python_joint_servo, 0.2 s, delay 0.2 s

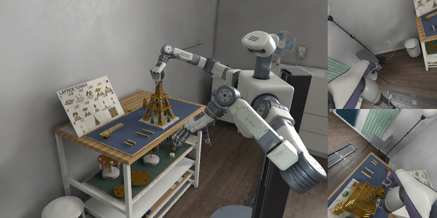R joints 89 74 -69 83 113 -83 -44, 531 -433 275, 1 0 -100, 58 81 0, 17, tips 15 25 124, 16 68 125, 6 45 63, -10 42 56, -22 42 51. L joints 19 81 16 131 82 -94 39, 406 363 299, 0 0 -100, -100 0 0, 96, tips 15 12 123, 21 -106 124, 4 -106 125, -13 -107 122, -28 -104 102. Torso joints 657. Base. Camera 530 1212 806, -2 -92 -40, -100 2 1
right.servo_j([1.555, 1.298, -1.209, 1.446, 1.972, -1.445, -0.763])
right.gripper.move(0.017)
right.move_thumb(0.015, 0.025, 0.124)
right.move_index(0.016, 0.068, 0.125)
right.move_middle(0.006, 0.045, 0.063)
right.move_ring(-0.010, 0.042, 0.056)
right.move_little(-0.022, 0.042, 0.051)
left.servo_j([0.334, 1.420, 0.279, 2.293, 1.439, -1.638, 0.674])
left.gripper.move(0.096)
left.move_thumb(0.015, 0.012, 0.123)
left.move_index(0.021, -0.106, 0.124)
left.move_middle(0.004, -0.106, 0.125)
left.move_ring(-0.013, -0.107, 0.122)
left.move_little(-0.028, -0.104, 0.102)
torso.move(0.657)
base.move(0.000, 0.000, 0.000)

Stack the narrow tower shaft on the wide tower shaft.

right.servo_j([1.656, 1.285, -1.275, 1.419, 1.988, -1.477, -0.754])
right.gripper.move(0.025)
right.move_thumb(0.015, 0.020, 0.124)
right.move_index(0.015, 0.074, 0.125)
right.move_middle(0.006, 0.044, 0.072)
right.move_ring(-0.010, 0.041, 0.063)
right.move_little(-0.022, 0.039, 0.055)
left.servo_j([0.340, 1.429, 0.273, 2.290, 1.446, -1.633, 0.675])
torso.move(0.656)
